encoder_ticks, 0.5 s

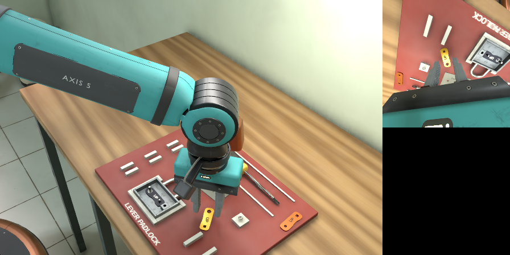R joints 51 8 103 0 69 -79, 478 -511 47, 0 0 -100, -48 88 0, 30. Camera 117 -820 641, 55 53 -64, 69 -72 0
2625,2138,3215,2045,2836,1148,30

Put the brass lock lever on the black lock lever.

2627,2146,3233,2048,2811,1144,30
